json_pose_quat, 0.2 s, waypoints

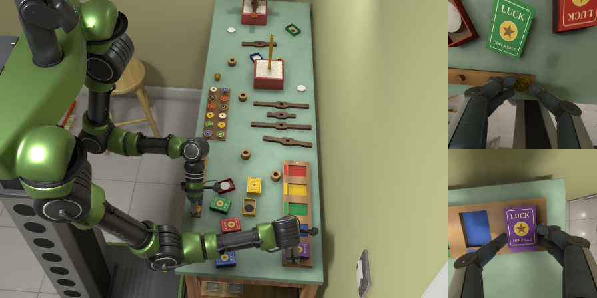R 644 -35 799, 20 -1 -98, -1 -100 1, 43, tips 0 -30 145, 12 30 146, -12 30 146. L 313 108 793, 0 0 -100, -1 -100 0, 22, tips 0 20 146, 12 -19 147, -12 -19 147. Base. Camera 477 -828 2259, -5 63 -77, 100 7 0
{"right": {"position": [0.644, -0.035, 0.799], "rotation": [0.003, 0.995, -0.005, 0.102], "gripper": 0.043, "thumb": [0.000, -0.030, 0.145], "index": [0.012, 0.030, 0.146], "middle": [-0.012, 0.030, 0.146]}, "left": {"position": [0.313, 0.108, 0.793], "rotation": [0.000, -1.000, 0.006, 0.000], "gripper": 0.022, "thumb": [0.000, 0.020, 0.146], "index": [0.012, -0.019, 0.147], "middle": [-0.012, -0.019, 0.147]}, "base": [0.000, 0.000, 0.000]}

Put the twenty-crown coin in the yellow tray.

{"right": {"position": [0.644, -0.035, 0.797], "gripper": 0.028, "thumb": [0.000, -0.021, 0.143], "index": [0.012, 0.021, 0.145], "middle": [-0.012, 0.022, 0.145]}, "left": {"position": [0.313, 0.108, 0.792], "rotation": [0.003, -1.000, 0.006, 0.000], "gripper": 0.012, "thumb": [0.000, 0.014, 0.146], "index": [0.012, -0.013, 0.147], "middle": [-0.012, -0.013, 0.147]}}
